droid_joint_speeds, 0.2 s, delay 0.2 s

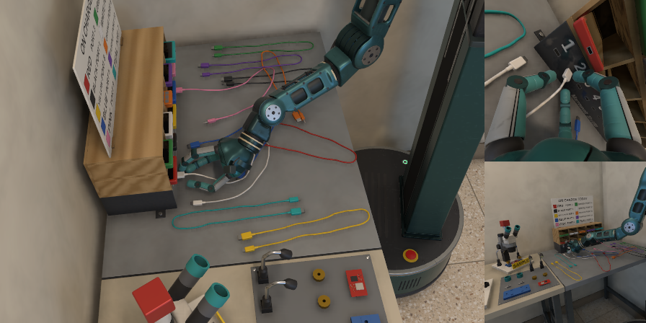R joints -38 12 68 38 -29 37, 543 333 39, 91 26 -33, 39 -81 43, 32, tips 0 -26 152, 20 12 152, -21 12 153. Torso joints 680. Base. Camera 244 1081 1058, 14 -61 -78, -99 -14 -6

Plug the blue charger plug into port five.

[-0.10, -0.24, 0.41, -0.29, -0.08, 0.35, 0.81, 0.000, 0.000, 0.000, 0.000, 0.000, 0.000, 0.000, 0.000, 0.000, 0.000, 0.000, 0.000, 0.00]
